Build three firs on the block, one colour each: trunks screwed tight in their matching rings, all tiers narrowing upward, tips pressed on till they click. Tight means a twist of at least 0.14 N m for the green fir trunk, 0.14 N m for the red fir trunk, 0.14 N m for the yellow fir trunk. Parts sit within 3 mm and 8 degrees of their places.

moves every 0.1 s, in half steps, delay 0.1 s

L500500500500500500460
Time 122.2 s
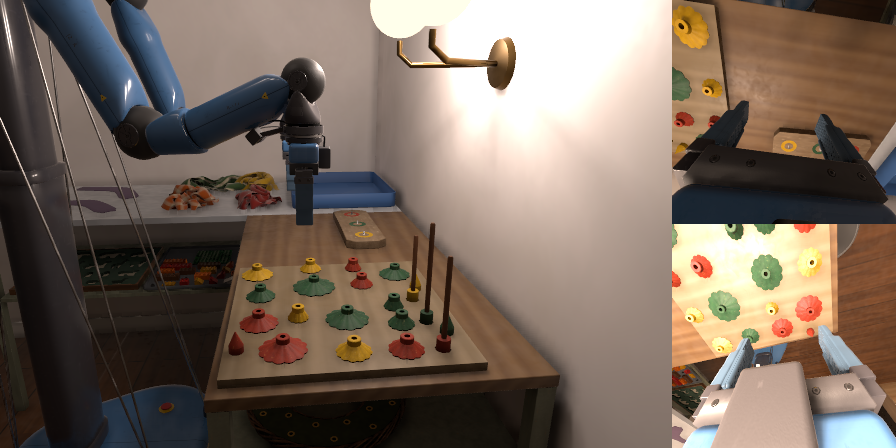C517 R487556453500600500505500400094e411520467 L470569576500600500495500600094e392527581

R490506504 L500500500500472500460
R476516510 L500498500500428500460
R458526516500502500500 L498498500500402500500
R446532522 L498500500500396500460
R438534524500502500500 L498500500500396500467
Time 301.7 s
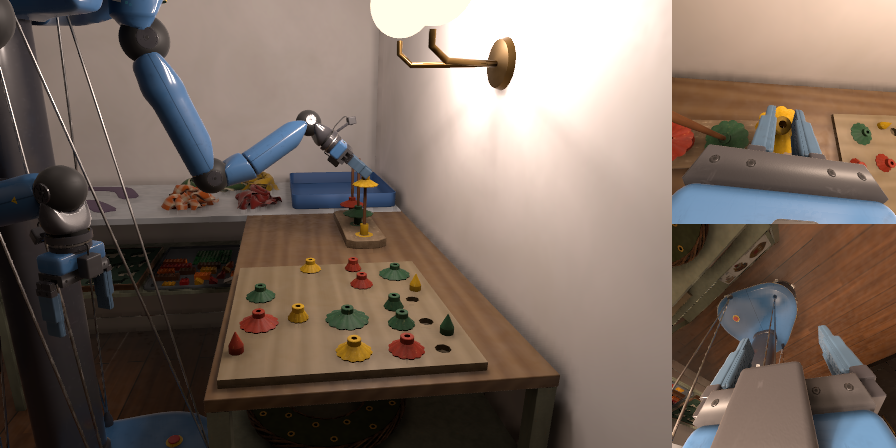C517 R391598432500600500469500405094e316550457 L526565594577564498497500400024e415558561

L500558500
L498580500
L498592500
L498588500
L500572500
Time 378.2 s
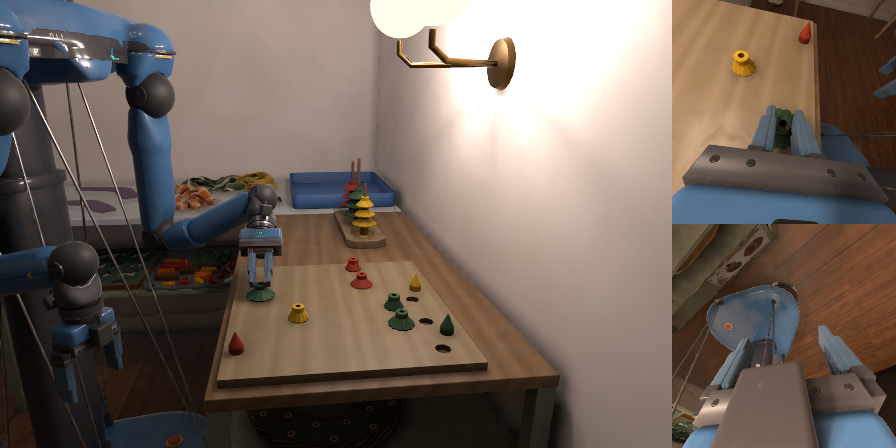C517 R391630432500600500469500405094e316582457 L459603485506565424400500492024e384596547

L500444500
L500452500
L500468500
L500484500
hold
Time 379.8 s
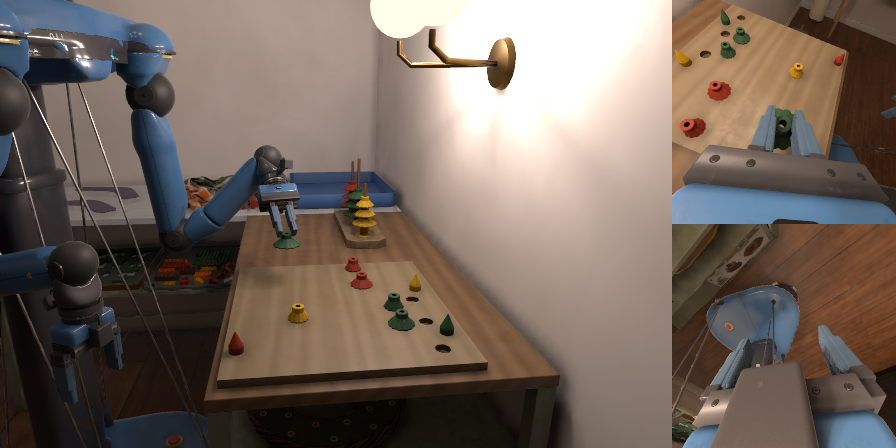C517 R391630432500600500469500405094e316582457 L475581516532564430409500458024e397596549

L554466598502466500500
L554466598500466500500
L554466598500464500500
L554466598500464500500
L552464598500466500500
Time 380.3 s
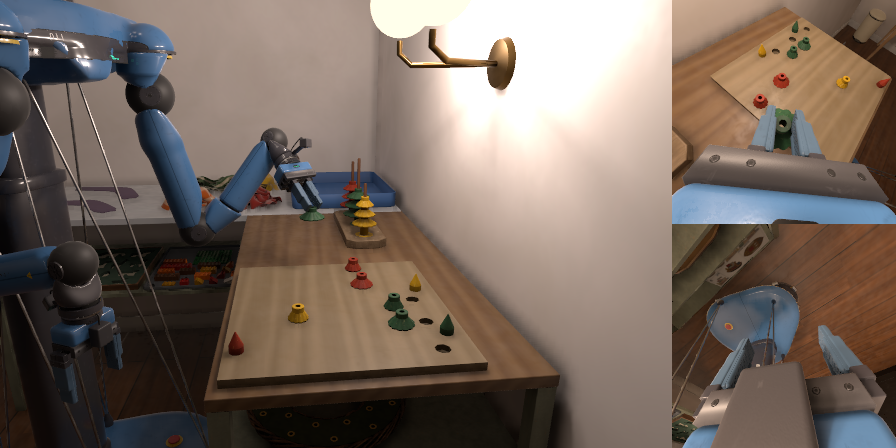C517 R391630432500600500469500405094e316582457 L490572543553564444428500431024e410593556

L550462600502466500500
L550458600502468500500
L548456598500468500500
L544454596500468500500
L542450596502470500500
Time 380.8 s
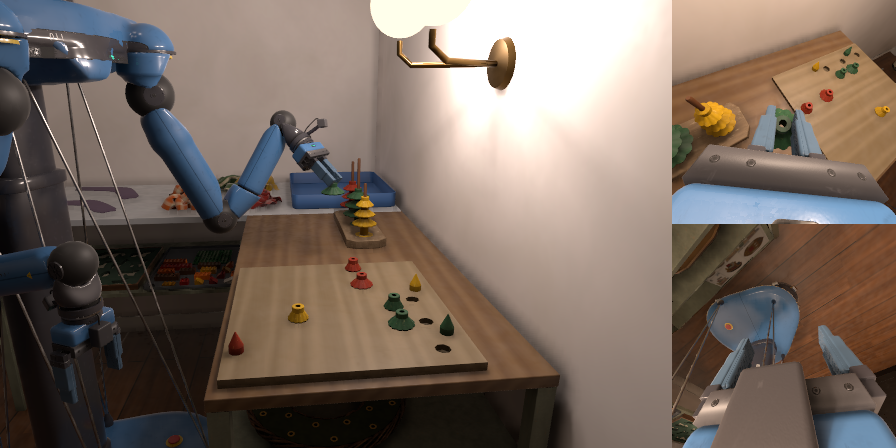C517 R391630432500600500469500405094e316582457 L503561570567564463452499412024e423586569

L540448598502470500500
L538450598500470500500
L536452600500470500500
L536458602500470500500
L536466604502470498500
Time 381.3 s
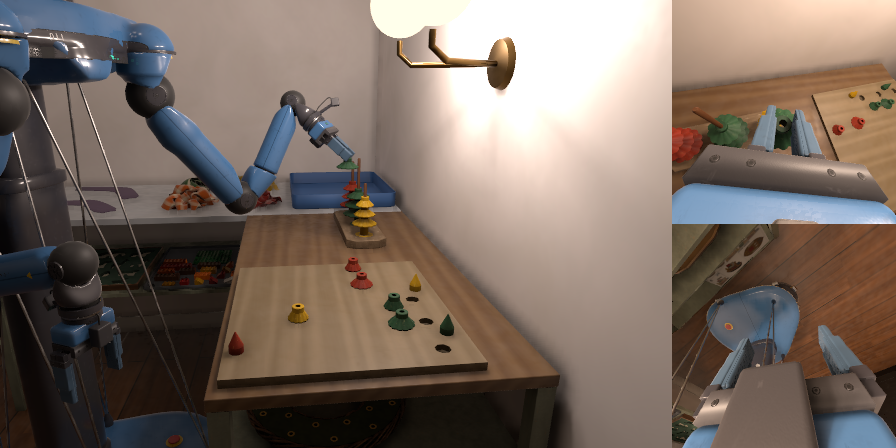C517 R391630432500600500469500405094e316582457 L514548597574565482478499403024e434574582

L536476604502472498500
L532488596500474500500
L522502570500480500500
L514512540502488500500
L506510516
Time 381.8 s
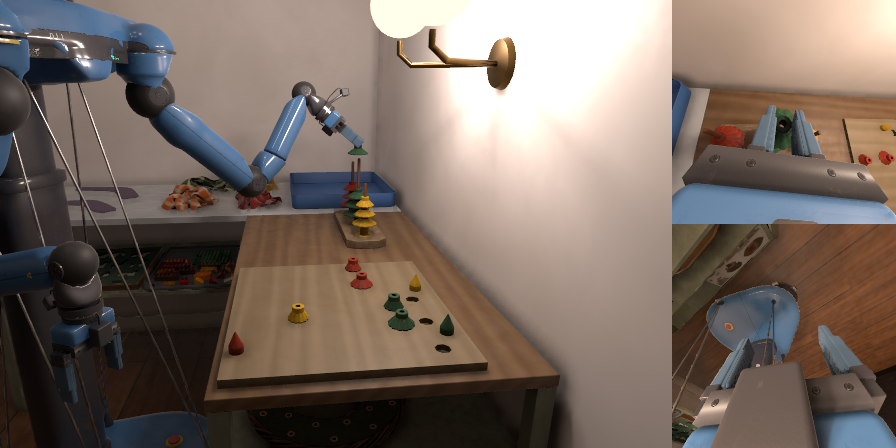C517 R391630432500600500469500405094e316582457 L521544621576565499499499400024e437568589

hold
hold
hold
L502508498
L502518498
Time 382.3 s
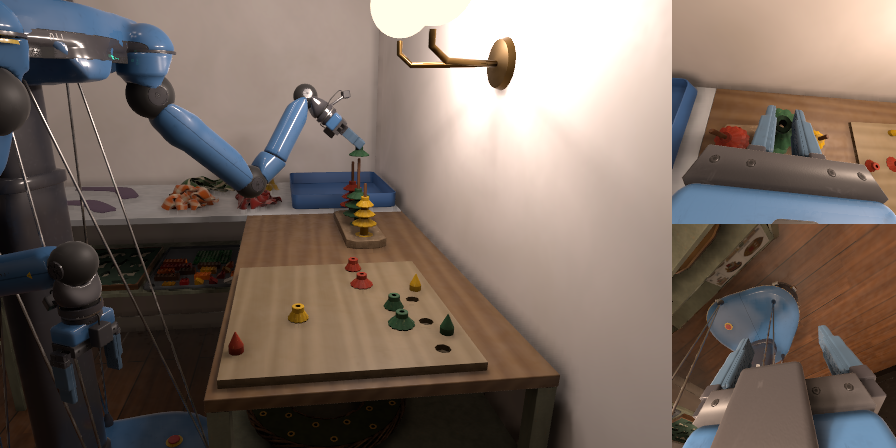C517 R391630432500600500469500405094e316582457 L522546622576565500501500400024e437568589

L502526498
L500534498
L500552500
L500570500500500498500
L500580500
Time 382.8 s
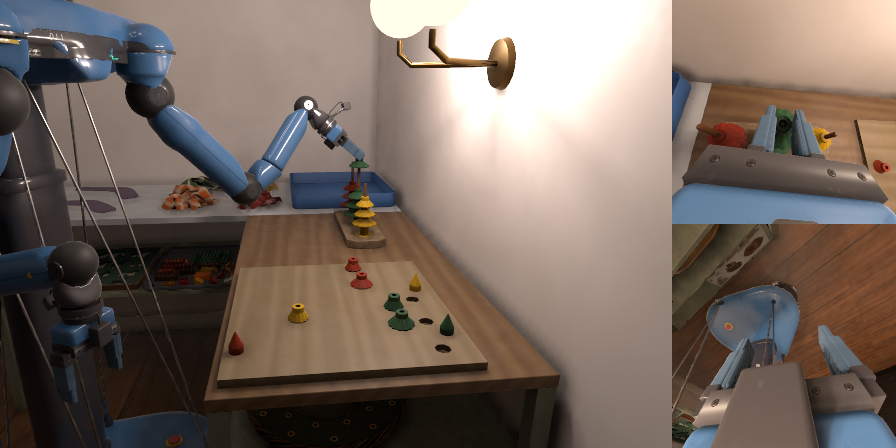C517 R390630432500600500469500405094e316582457 L522559622577564500501500400024e432575584

L500578500
L500558500
L500532498500498500517
L500514498
hold
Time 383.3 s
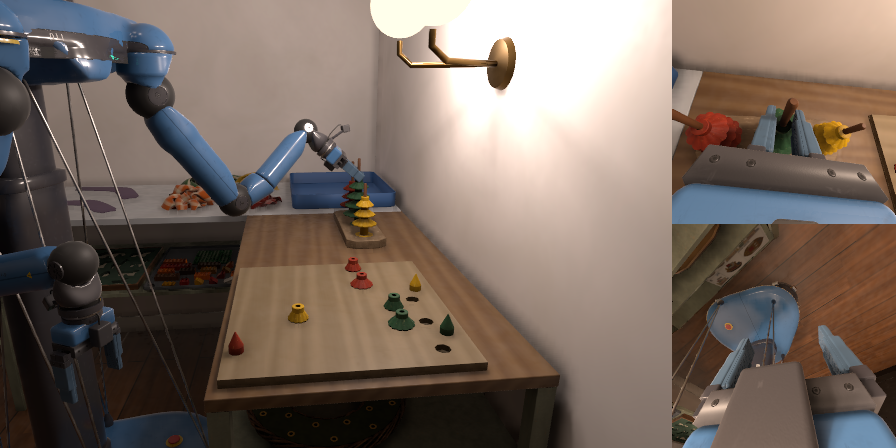C517 R391630432500600500469500405094e316582457 L522572622577564501501500400032e426580580

hold
hold
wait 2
L488494500
L472486500
L460480494500502500500
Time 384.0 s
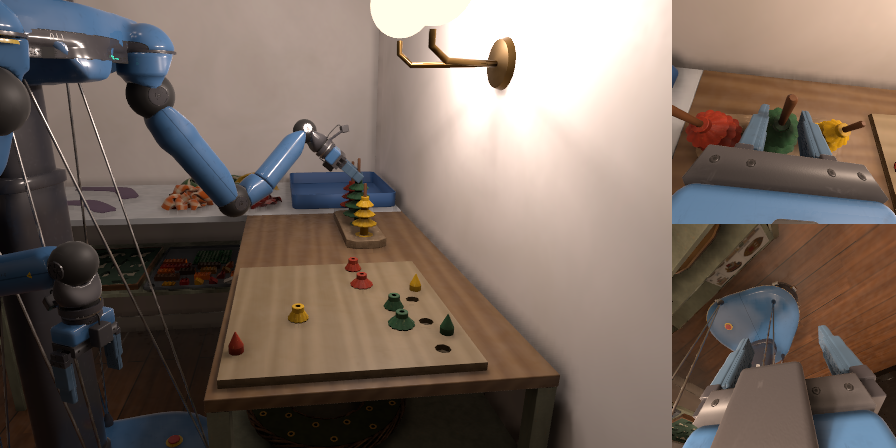C517 R391630432500600500469500405094e316582457 L519571622577564501501500400041e425581580

L454480484500504500500
L464492454500508500500
L478506420500512500500
L492516400500516500500
L500520392500518500500
